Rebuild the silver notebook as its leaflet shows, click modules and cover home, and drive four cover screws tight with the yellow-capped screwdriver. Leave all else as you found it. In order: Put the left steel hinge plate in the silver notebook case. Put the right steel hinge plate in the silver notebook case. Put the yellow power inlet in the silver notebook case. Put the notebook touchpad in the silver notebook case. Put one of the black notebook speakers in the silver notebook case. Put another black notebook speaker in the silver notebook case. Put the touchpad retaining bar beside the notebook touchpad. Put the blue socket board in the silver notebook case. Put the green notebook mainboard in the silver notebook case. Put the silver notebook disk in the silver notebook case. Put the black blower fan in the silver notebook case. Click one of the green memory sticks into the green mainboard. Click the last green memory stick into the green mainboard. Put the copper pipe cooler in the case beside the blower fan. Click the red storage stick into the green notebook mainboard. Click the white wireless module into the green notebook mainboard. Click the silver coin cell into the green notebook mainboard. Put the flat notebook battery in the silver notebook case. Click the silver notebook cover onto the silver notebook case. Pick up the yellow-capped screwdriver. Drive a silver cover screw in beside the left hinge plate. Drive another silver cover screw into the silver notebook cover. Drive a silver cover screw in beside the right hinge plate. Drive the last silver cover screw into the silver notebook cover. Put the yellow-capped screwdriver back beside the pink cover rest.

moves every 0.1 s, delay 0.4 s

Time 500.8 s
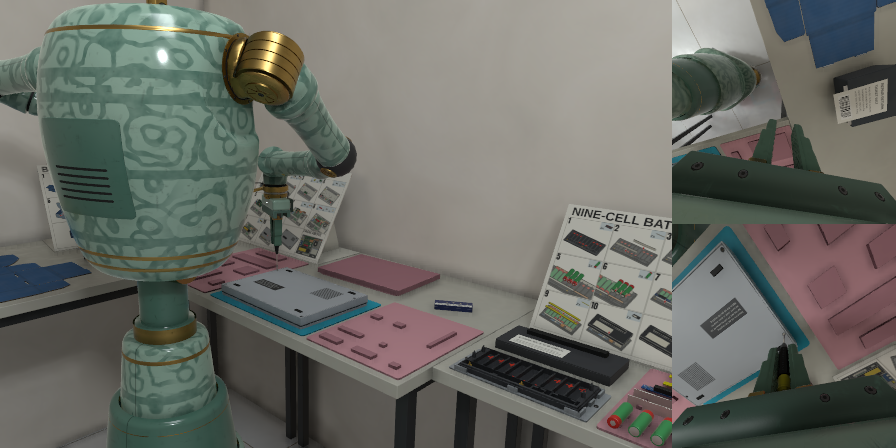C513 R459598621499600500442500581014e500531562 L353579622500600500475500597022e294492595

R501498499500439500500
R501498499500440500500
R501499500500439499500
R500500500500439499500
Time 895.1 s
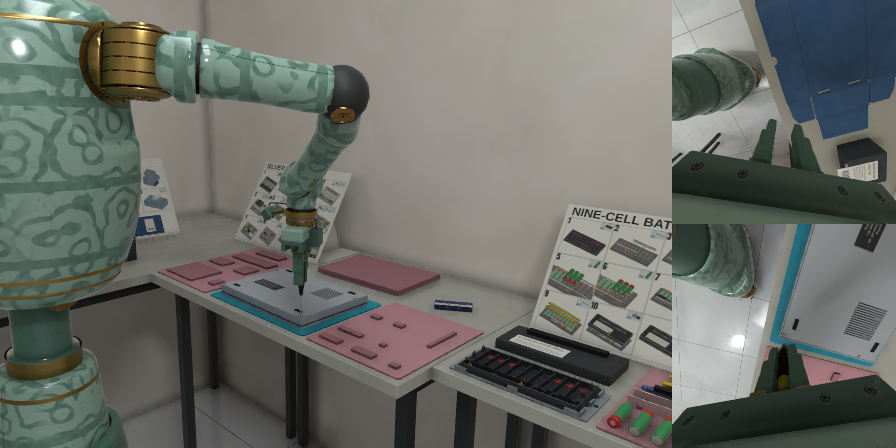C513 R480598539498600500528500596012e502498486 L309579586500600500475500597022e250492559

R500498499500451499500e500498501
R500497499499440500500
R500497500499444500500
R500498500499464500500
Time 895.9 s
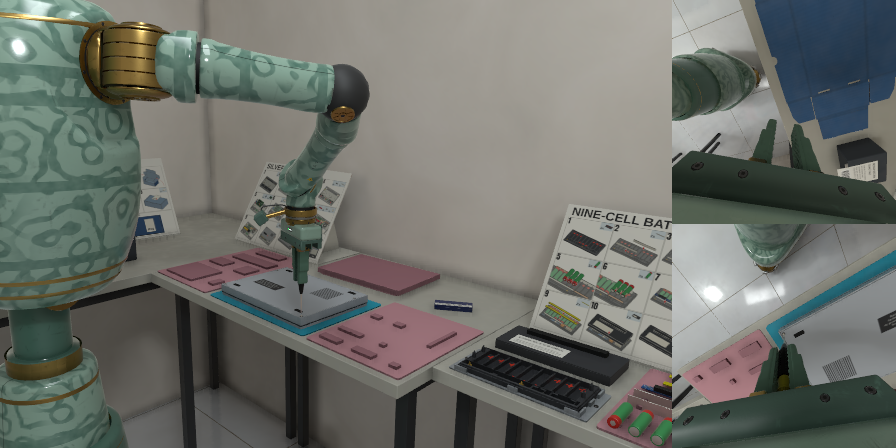C513 R480597539499600498445501583012e502498486 L309579586500600500475500597022e250492559

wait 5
R500500499500475500500
R500500498500450500500e500499500
R500500498500440500500
R500499499500439499500
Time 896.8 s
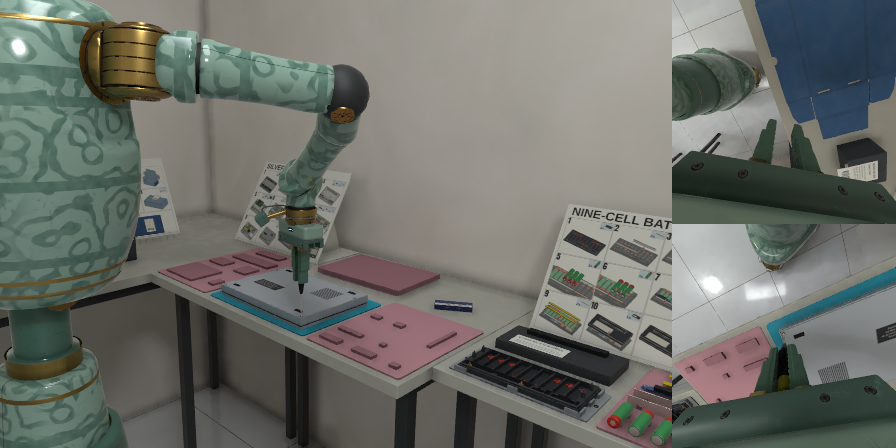C513 R480598539499600498443501582012e502498486 L309579586500600500475500597022e250492559

R501500499499440499500
R501500500499440499500
R501500500500439500500e500499501
R501499500500440500500
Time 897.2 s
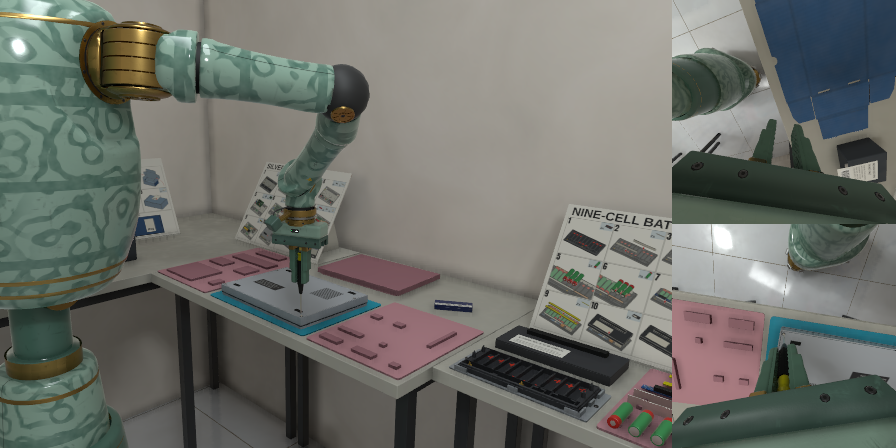C513 R480598539500600498401500517012e502498486 L309579586500600500475500597022e250492559

R501499500500439500500
R500500499500439500500
R500500500500439500500
R501500501500440500500
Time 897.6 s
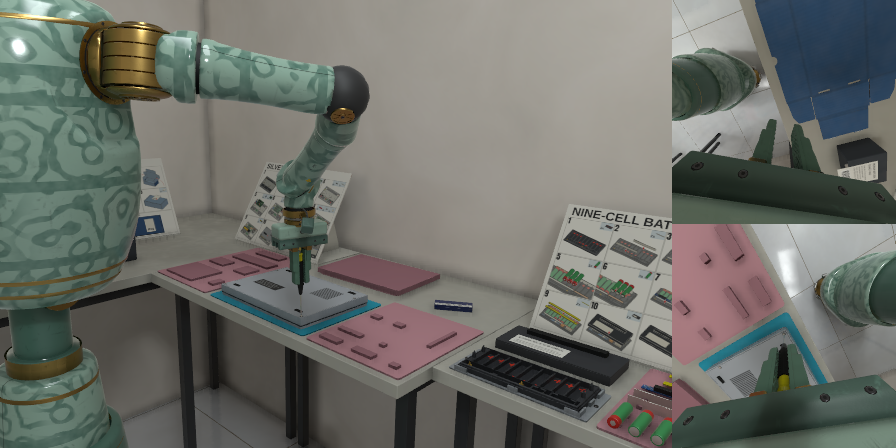C513 R481598539502600499432501427012e502498486 L309579586500600500475500597022e250492559

R501500501500440500500e500498501
R500500500500439500500
R500500501500439499500
R500500500500439499500
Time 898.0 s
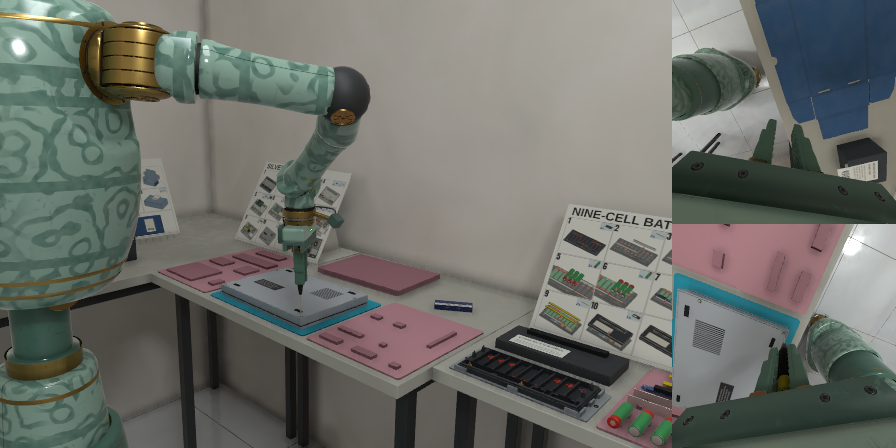C513 R481598539501600501503501400012e502499485 L309579586500600500475500597022e250492559

R499500501500439500500
R499500500499439500500
R499501500499439499500e499500504
R499501500500447499500
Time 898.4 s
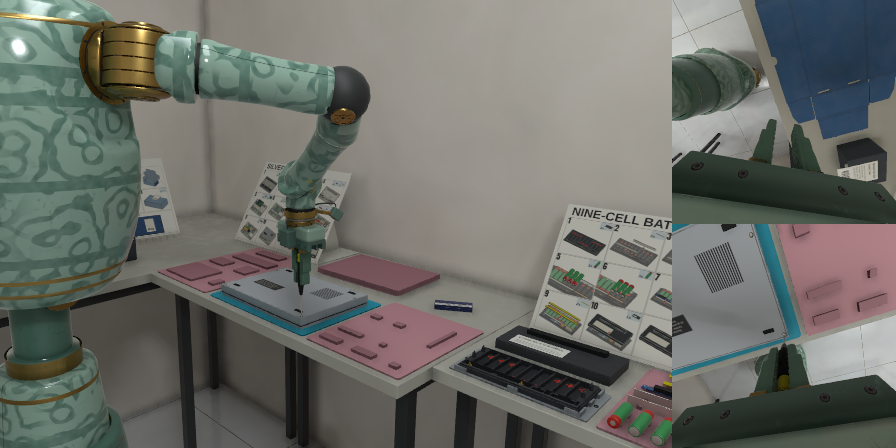C513 R481598539500600502580501439012e502499484 L309579586500600500475500597022e250492559

R500500500500488500500
R501500499501533501500
R501500499501556500500
R500500499501560500500e500498501
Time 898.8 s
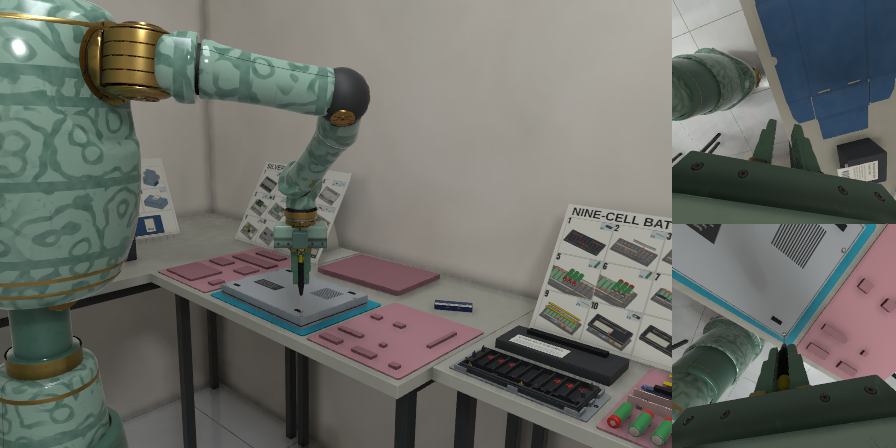C513 R481598539500600501598500519012e502499485 L309579586500600500475500597022e250492559

R500500499501560500500
R500500499500561501500
R500500499500561501500
R500500499500561501500e500499502
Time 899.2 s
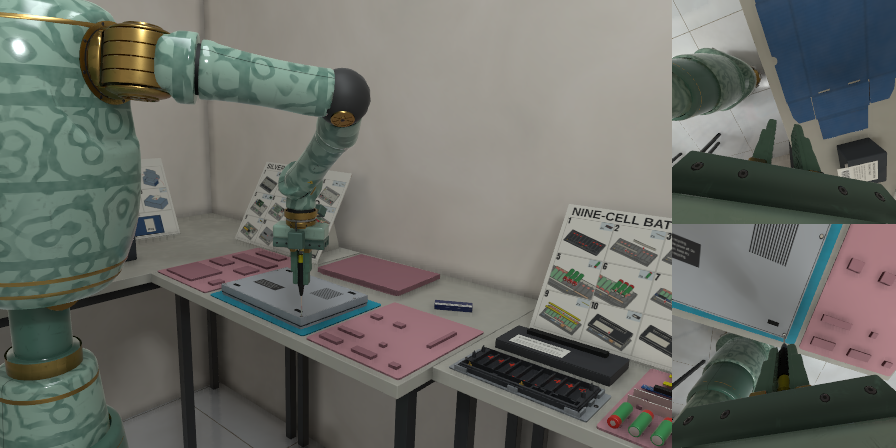C513 R481598539501600502585501447012e502499484 L309579586500600500475500597022e250492559

R500500499500560500500
R500500499500560500500
R500500500500561500500
R500500500500561500500e499498504
